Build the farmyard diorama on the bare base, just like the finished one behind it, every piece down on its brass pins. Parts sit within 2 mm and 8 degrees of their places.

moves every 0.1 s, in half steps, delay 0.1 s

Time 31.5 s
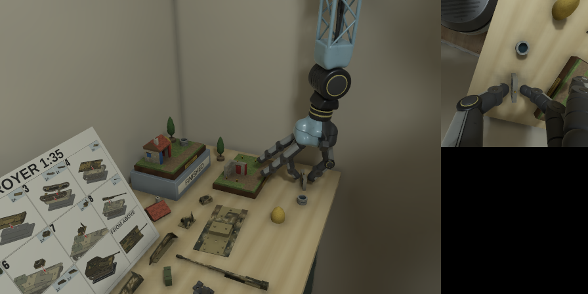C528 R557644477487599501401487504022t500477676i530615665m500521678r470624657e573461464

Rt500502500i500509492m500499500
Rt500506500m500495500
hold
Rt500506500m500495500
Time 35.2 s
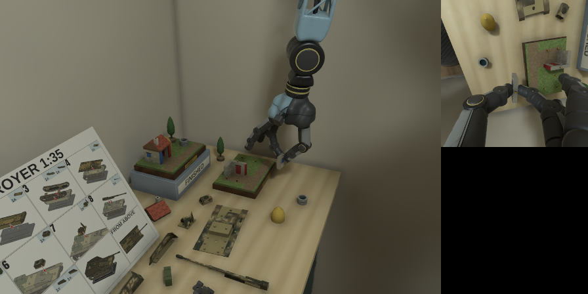C528 R539627476491599507424488564002t500487675i530596676m500513678r470595676e567445454

R464496496500536500500
R466496496500536500500
R466496496500536500500
R465498498500536500500
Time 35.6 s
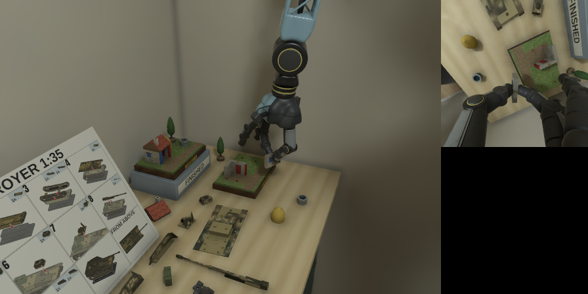C528 R532626475493599509444489582002t500487675i530596676m500513678r470595676e561446449

R465498498500536500500
R465498498500536500500
R466498496500536500500
R468498497498536499500
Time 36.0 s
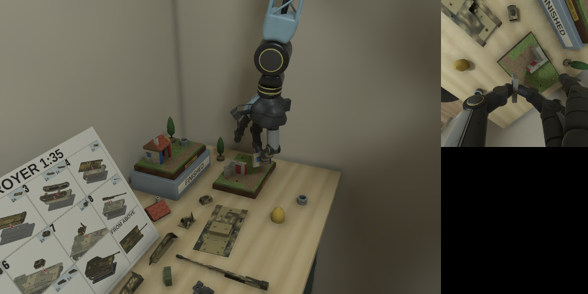C528 R524626475496599510469489594002t500487675i530596676m500513678r470595676e555447444

R465498498498536499500
R465500498499536502500e482510484
R466502496500536500500e480514484
R466500496500536500500e478512481
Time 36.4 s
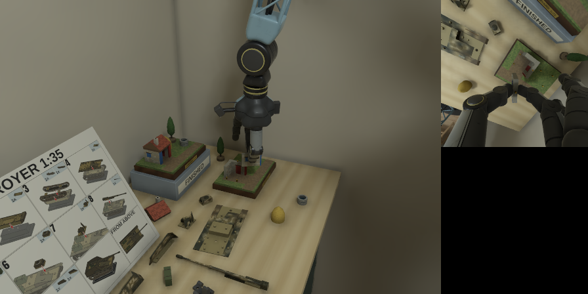C528 R517626474499599510496490599002t500487675i530596676m500513678r470595676e551449441

R465500498500536500500e477512479
R465500498499536502500e476514476
R465502498499536502500e476516476
R465504498500536500500e477518479
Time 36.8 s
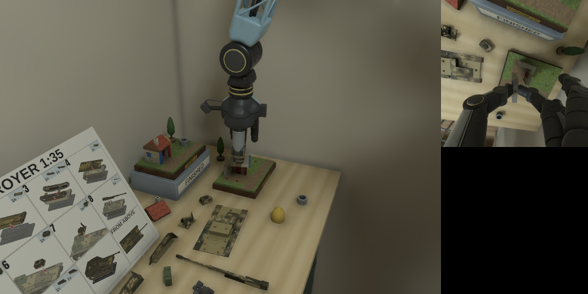C528 R509626474501600509523491597002t500487675i530596676m500513678r470595676e546452436

R467508499500534500500e478520481
R478520498500524500500
R490530499500512500500
R498530501
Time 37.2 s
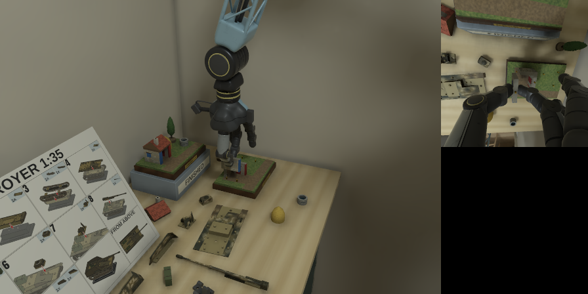C528 R504630473504600508541491591002t500487675i530596676m500513678r470595676e542458433

R499520502
R501514498
R501508498
R500504500
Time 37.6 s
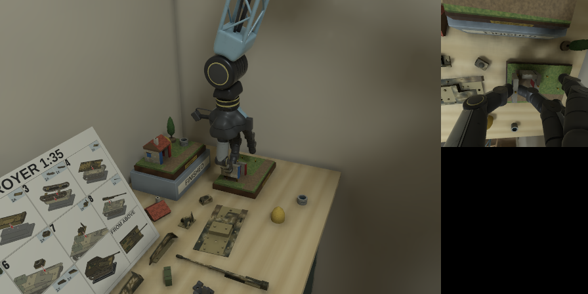C528 R504634473504600509541491591002t500487675i530596676m500513678r470595676e542462434

hold
R500500500500502500500
R500500500
hold
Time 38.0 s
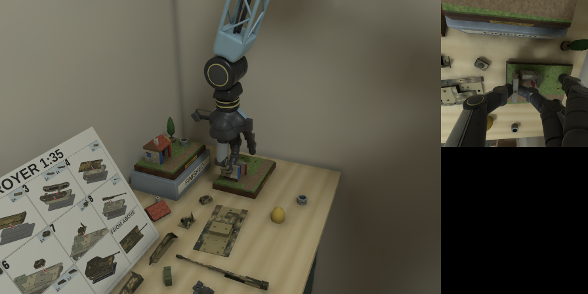C528 R504634473504600509542491590002t500487675i530596676m500513678r470595676e541462434

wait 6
R503502505
R505506510
R507506512
R505506510
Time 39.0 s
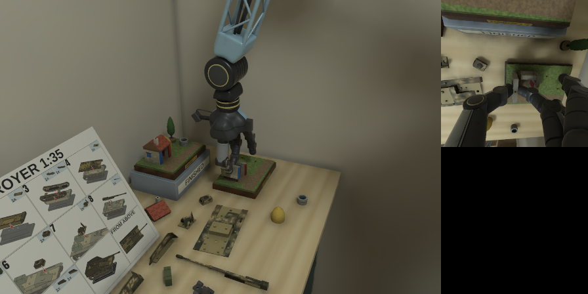C528 R505635475504600509542491590002t500487675i530596676m500513678r470595676e542463435

R503506505
R501506502
R501506502
R502506501
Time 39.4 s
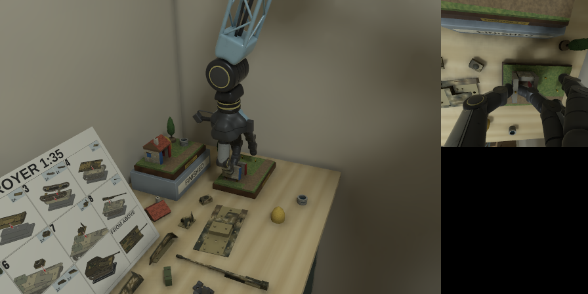C528 R505636476504600509542491590002t500487675i530596676m500513678r470595676e542464436

R500508500
R500508500499498502500
R500510500
R500508500
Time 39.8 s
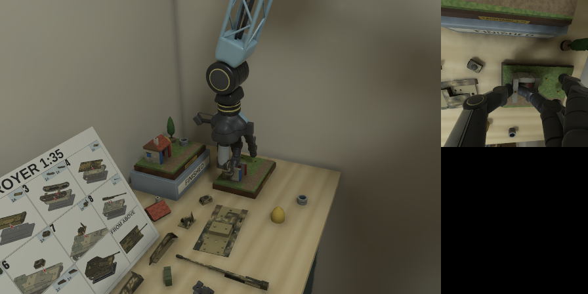C528 R505638476503600508541491591002t500487675i530596676m500513678r470595676e542466436

R501506498
hold
hold
Rt500516493i500499500m500474487
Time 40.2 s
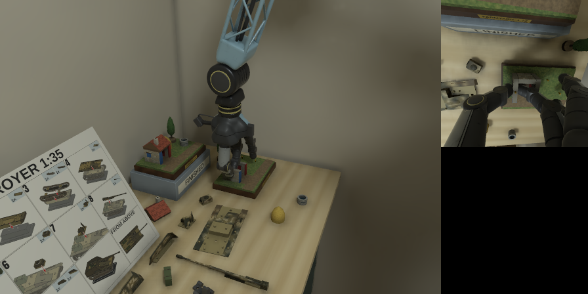C528 R505639476503600508541491591002t500487675i530596676m500513677r470595676e542466436

Rt500505498m500491497
Rt500499500i500501500m500500501
Ri500501500m500501500
hold
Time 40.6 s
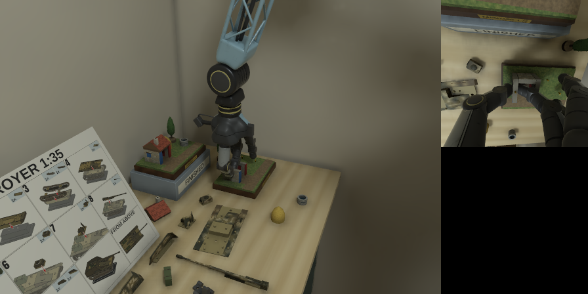C528 R505639476503600508541491591006t500485676i530596676m500515679r470595676e542466436

Rt500499500m500500499
Rt500497499m500502499
Rt500493500i500509495m500505500r500510495
Rt500493500i500517491m500506500r500517491
Rt500495500i500520488m500504500r500517490
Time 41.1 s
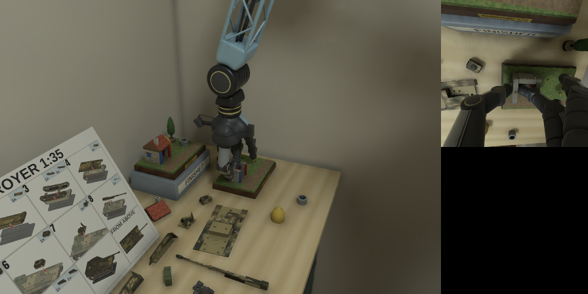C528 R505639476503600508541491591014t500481675i530600674m500518678r470600674e542467436

R500498500t500498500i500516489m500501500r500516489
R500486500i500511491r500513491
R496472499500502500500t500497500i500508493m500503500r500509493
R482458489504510501500t500494500m500506500r500506495
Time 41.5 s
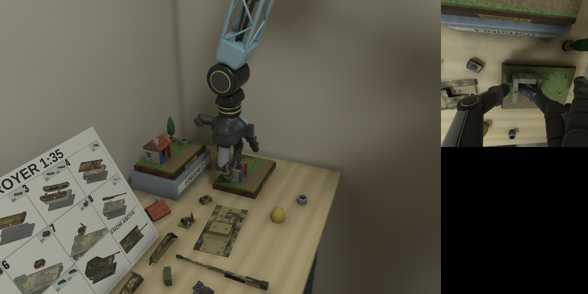C528 R505638476503600508541491591019t500478676i530620661m500520678r470621660e542464436

R463452477508518502500t500490500i500503497m500509500
R443460467512526503500t500489500m500511500r500503497
R434474462515532504500t500488500m500512500
R431486459516534503500t500488500m500512500
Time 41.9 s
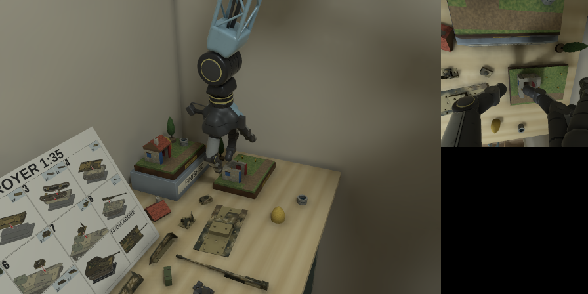C528 R496629471502599514555487583040t500468676i530624657m500531678r470620661e534459420

R429490459516534501500t500488500m500511500r500503497
R427494458518532501500t500488500m500511500r500503497
R425496457519532499500t500488500m500511500r500503497e454546385
R425498456517532499500t500487500m500512500r500507494e460560393
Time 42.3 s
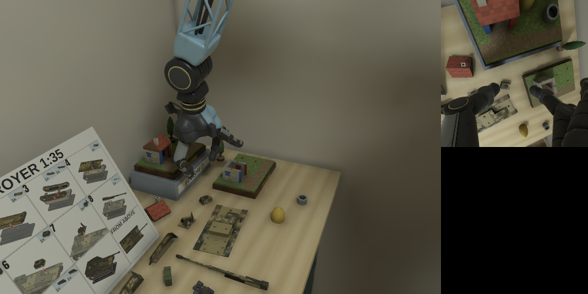C528 R480627463506597525574479564067t500455676i530624657m500545678r470618663e522467396

R426502460517532499500t500487500m500512500e468570403
R432508462516530496500t500487500m500512500r500508493
R441516466514526496500t500488500m500511500r500503497
R464528479509514498500t500488500m500511500
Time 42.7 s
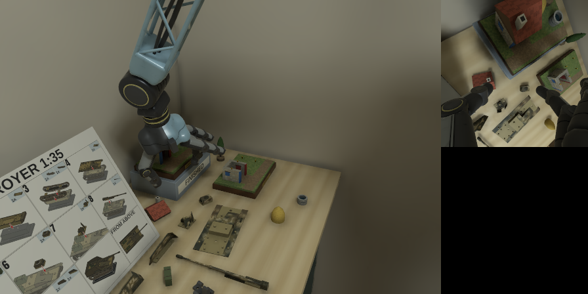C528 R465628454516593533586471542096t500440676i530624657m500559678r470625657e517483379

R490536493t500487500m500511500
R501526502t500489500m500512500
R501510502t500489500m500512500
Rt500489500m500511500
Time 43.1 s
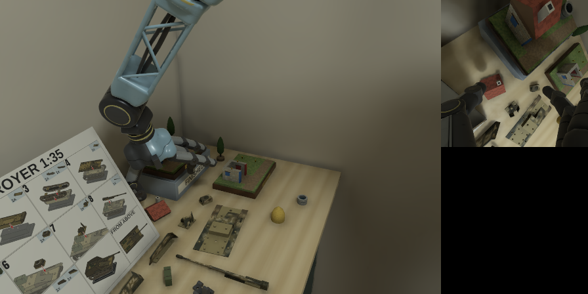C528 R462634453517592535587469538124t500426676i530624657m500574678r470625657e517489378

Rt500488500m500511500
R502500501t500490501m500510500
Rt500491500m500508500
Rm500504500
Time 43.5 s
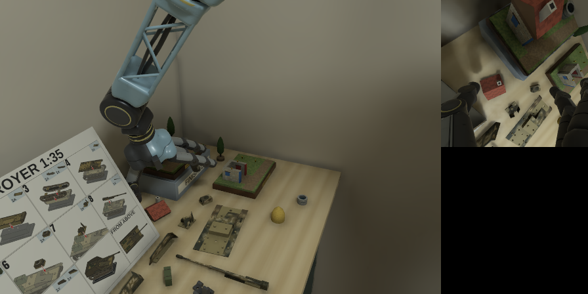C528 R462634453517592535587469538152t500413677i530624657m500588678r470625657e517489378

Rt500496499
hold
R500506500
R500516500t500499500
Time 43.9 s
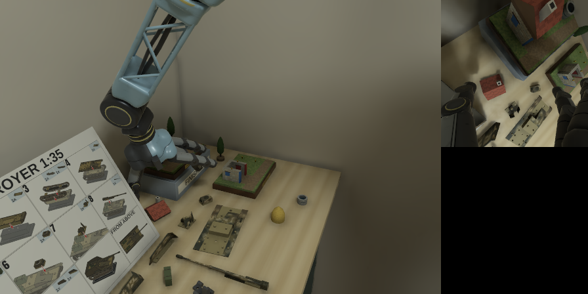C528 R462634453517592535587469538152t500408676i530624657m500591678r470625657e517490378

R502524501
R502530501
R502528501
R502524501
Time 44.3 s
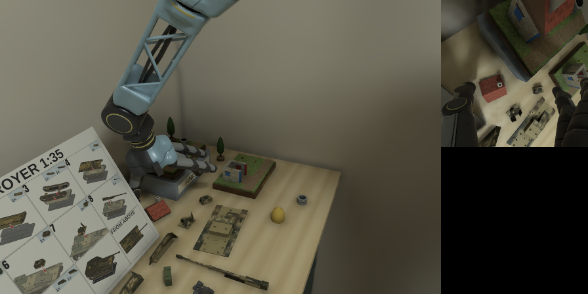C528 R462640453517592535587469538152t500407676i530624657m500591678r470625657e517495379

R500516500
R500510500
R504504501
R505502504
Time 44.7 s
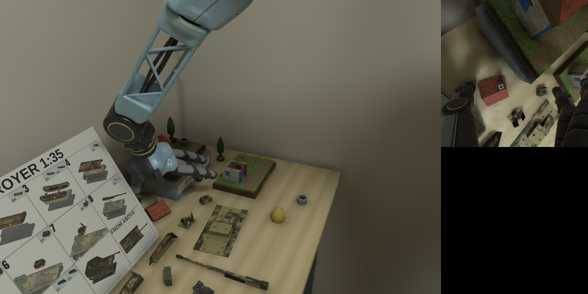C528 R462642453517592535587470538152t500407676i530624657m500591678r470625657e517497380

R511502505
R515502506
R519502507
R519500507t500502501
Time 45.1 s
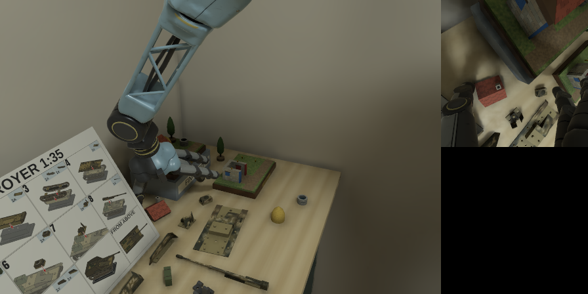C528 R464643453516592535588470538152t500405675i530624657m500591678r470625657e517496380

R519500507t500503501
R517500507
R517500507t500503502
R517502507t500503502
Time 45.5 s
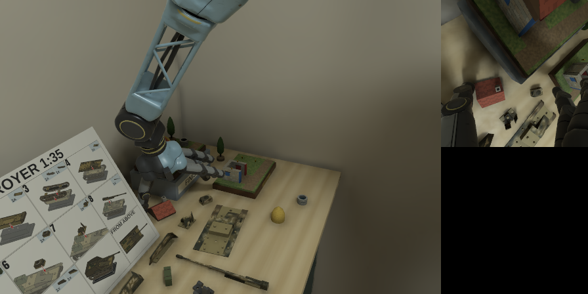C528 R468643455516592535588470538152t500406675i530624657m500591678r470625657e517494380

R519502507
R519500507
R515500506t500504501
R511502505
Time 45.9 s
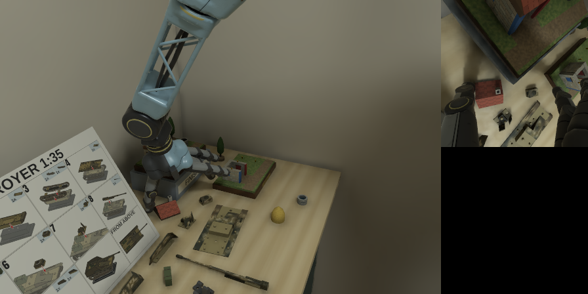C528 R471643457516592535588470538152t500407676i530624657m500591678r470625657e517492381

R504502501
R499502498
R497498497
R498492499
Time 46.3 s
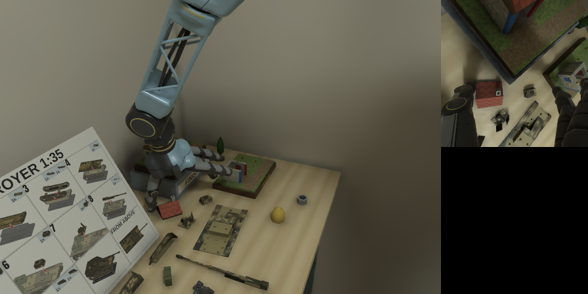C528 R472642457516592535588471538152t500408676i530624657m500591678r470625657e517492381

R498482499
R498470499t500499500
R500464500
R502466501t500498499
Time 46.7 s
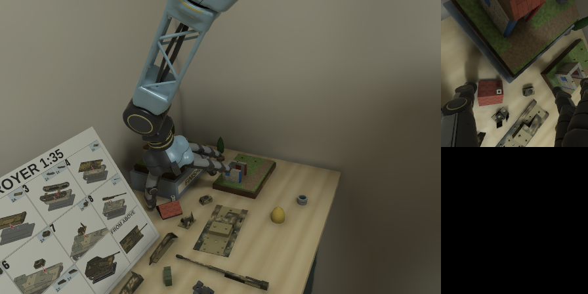C528 R471638457517592535587470538152t500409676i530624657m500591678r470625657e517487380

R500476500
R500488500
R502496501
hold
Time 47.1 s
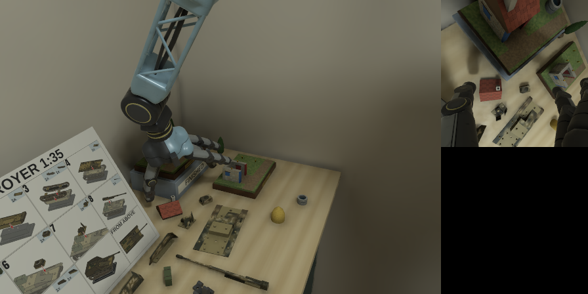C528 R471634456517592535587469538152t500408676i530624657m500591678r470625657e517484379

hold
hold
Ri500498502r500498502
Ri500490508r500489508
Ri500478516r500477516
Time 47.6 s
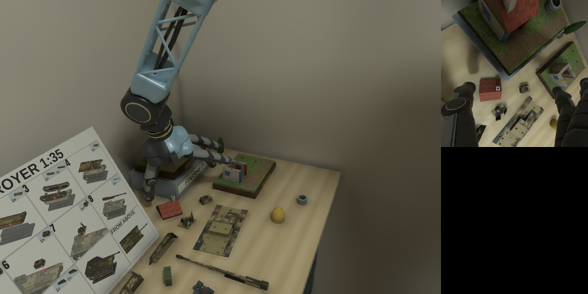C528 R471634457517592535587469538152t500407676i530621659m500591678r470621660e517484379

Ri500474516r500471517
Ri500476513r500477513
hold
hold
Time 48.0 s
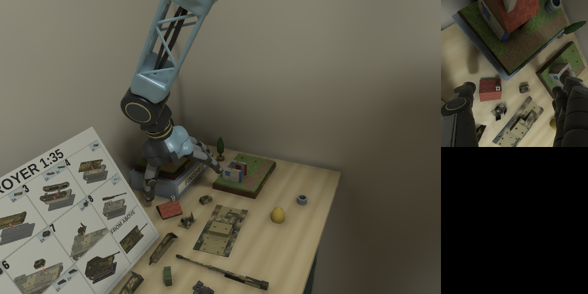C528 R471634457517592535587469538152t500407676i530593677m500591678r470593677e517484379

hold
R502498501t500501500i500498501m500499500r500499500
R502486499500498500500t500505500i500495501m500496500r500496500
R505476497500494500500t500508500i500492500m500493500r500493500
R509472492500484500500t500510500i500490500m500491500r500491500
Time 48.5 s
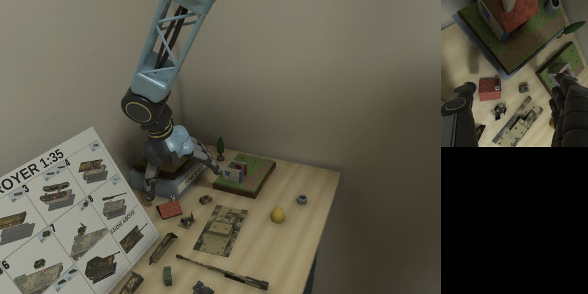C528 R472632456517592536587469539152t500411676i530587678m500588678r470588678e517481379

R518476489498474501500t500510500i500490500m500490500r500490500
R521482485498468501500t500509500i500490500m500490500r500490500
R523486484498464501500t500507500i500489500m500490500r500489500
R521490483498462501500t500506500i500489500m500490500r500489500
